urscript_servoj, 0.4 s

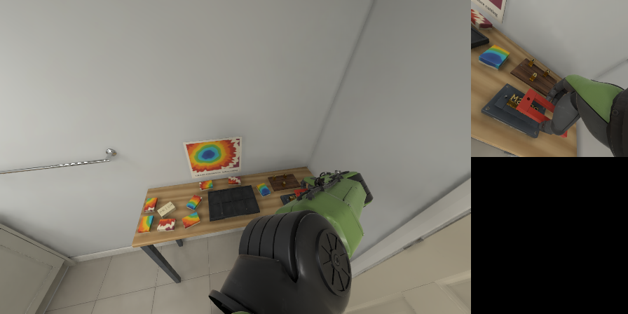R joints -50 61 35 20 101, 21 -763 102, -6 -3 -100, 61 -79 -2, 43, tips 14 17 124, 24 75 125, 6 76 125, -10 43 56. Torso joints 930. Base. Head -60 40. Camera 91 -75 835, 38 -66 -64, -86 -50 0
servoj([-0.8686, 1.0611, 0.6101, 0.3512, 1.7644])
rq_move(140)
set_thumb([0.014, 0.017, 0.124])
set_index([0.024, 0.075, 0.125])
set_middle([0.006, 0.076, 0.125])
set_ring([-0.010, 0.043, 0.056])
set_torso([0.930])
set_base([0.000, 0.000, 0.0000])
set_head([-1.0451, 0.7008])

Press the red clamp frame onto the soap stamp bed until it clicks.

servoj([-0.8954, 1.0963, 0.6981, 0.2987, 1.7792])
rq_move(179)
set_thumb([0.018, 0.059, 0.109])
set_index([0.022, 0.053, 0.119])
set_middle([0.005, 0.055, 0.117])
